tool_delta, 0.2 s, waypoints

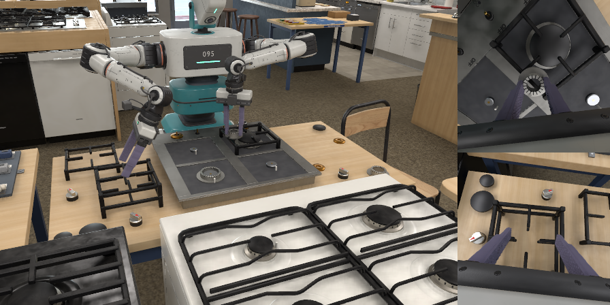R -329 611 1121, -48 87 -14, -31 -1 95, 98. L 29 607 1403, 1 100 1, 97 -1 -24, 43. Base. Camera 1529, 1 45 89, 100 -2 0

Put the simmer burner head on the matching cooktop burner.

R529445517516501474500 L483459500501500466490 B500500500
